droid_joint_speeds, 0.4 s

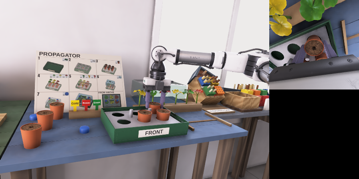R joints 34 98 -87 101 -81 91 -116, 724 149 72, -1 0 -100, 5 -100 0, 55. Torso joints 569. Base. Camera -7 375 301, 96 -17 -21, -16 -98 8

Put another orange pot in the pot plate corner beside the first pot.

[0.00, -0.02, -0.02, 0.01, -0.02, -0.02, 0.00, 0.40, 0.000, 0.000, 0.000, 0.000]
